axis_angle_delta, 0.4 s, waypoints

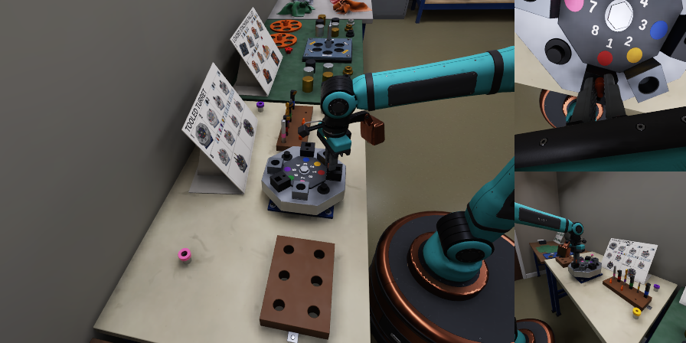R 520 7 931, 0 0 -100, 47 -88 0, 12. Camera 557 710 1573, 19 -70 -69, -98 -19 -7

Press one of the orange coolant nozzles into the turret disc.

position: 0.0 0.0 0.0; rotation: -0.99 0.11 -0.04 0.1; gripper: 2.5
